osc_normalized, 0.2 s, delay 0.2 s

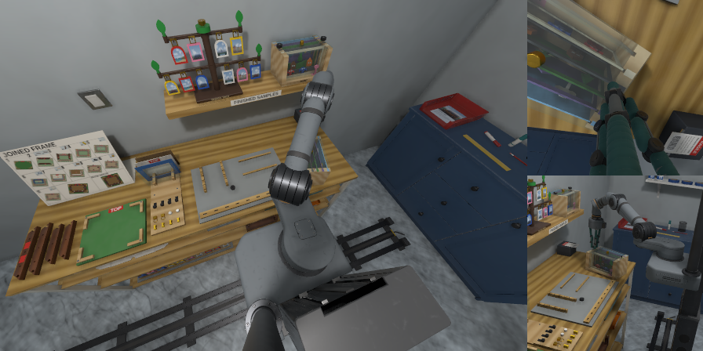R 598 -331 160, 0 0 -100, 55 83 0, 24. Camera 5 146 864, 51 -18 -84, -34 -94 0

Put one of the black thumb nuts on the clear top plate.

[-0.001, -0.004, 0.000, 0.004, 0.012, -0.014, 0.38]
